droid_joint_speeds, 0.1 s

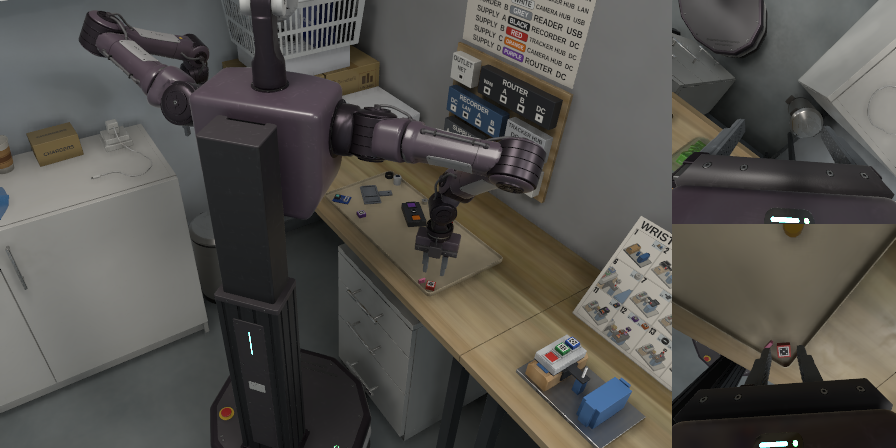R joints 68 102 -117 129 -46 -24 -74, 204 -374 811, 1 0 -100, 0 -100 0, 36. L joints -30 116 11 108 -63 15 121, 411 422 975, 0 0 -100, 0 100 0, 110. Torso joints 768. Base. Camera -963 -500 1864, 74 26 -62, 33 -95 -1

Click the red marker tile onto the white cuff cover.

[-0.08, -0.06, -0.10, -0.05, 0.19, -0.05, -0.07, 0.67, 0.01, 0.00, 0.00, 0.00, 0.00, 0.00, 0.00, 0.00, -0.001, 0.000, 0.000, 0.00]
